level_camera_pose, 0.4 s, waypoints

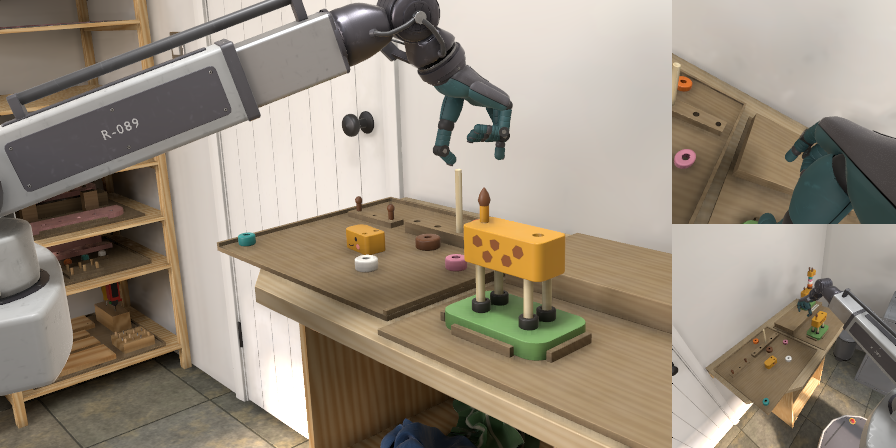R 182 226 1091, -3 100 1, 93 2 37, 38, tips 15 9 116, 15 87 119, 6 37 87, -9 32 79, -18 32 70. Base. Camera 447, -2 27 96, 100 6 0
R545557523497600501593502537038t500500500i500500500m500500500r500500500l500500500 B500500500

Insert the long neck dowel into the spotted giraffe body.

R547560553499600501591501542017t502515489i502483487
